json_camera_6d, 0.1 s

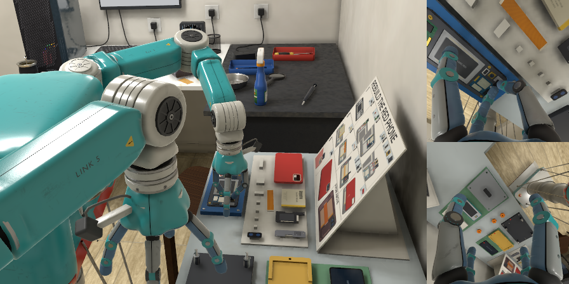R -64 157 589, 5 89 45, 2 -45 89, 126, tips 0 -73 123, 72 0 123, 0 72 123, -72 0 123. L 44 132 1170, 4 89 45, 99 3 -16, 2, tips 0 7 122, 83 0 118, 0 -8 122, -83 0 118. Base. Camera 687, -5 -89 -45
{"right": {"position": [-0.064, 0.157, 0.589], "rotation": [-0.999, 0.031, 0.042, 0.023, -0.451, 0.892], "gripper": 0.126, "thumb": [0.000, -0.073, 0.123], "index": [0.072, 0.000, 0.123], "middle": [0.000, 0.072, 0.123], "ring": [-0.072, 0.000, 0.123]}, "left": {"position": [0.044, 0.132, 1.170], "rotation": [0.154, -0.449, 0.880, 0.987, 0.030, -0.158], "gripper": 0.002, "thumb": [0.000, 0.007, 0.122], "index": [0.083, 0.000, 0.118], "middle": [0.000, -0.008, 0.122], "ring": [-0.083, 0.000, 0.118]}, "base": [0.000, 0.000, 0.000]}

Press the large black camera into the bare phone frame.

{"right": {"position": [-0.064, 0.157, 0.589], "rotation": [-0.999, 0.032, 0.042, 0.023, -0.451, 0.892], "gripper": 0.126, "thumb": [0.000, -0.073, 0.123], "index": [0.072, 0.000, 0.123], "middle": [0.000, 0.072, 0.123], "ring": [-0.072, 0.000, 0.123]}, "left": {"position": [0.044, 0.134, 1.171], "rotation": [0.155, -0.449, 0.880, 0.987, 0.031, -0.158], "gripper": 0.000, "thumb": [0.000, 0.005, 0.121], "index": [0.083, 0.000, 0.118], "middle": [0.000, -0.003, 0.119], "ring": [-0.083, 0.000, 0.118]}, "base": [0.000, 0.000, 0.000]}
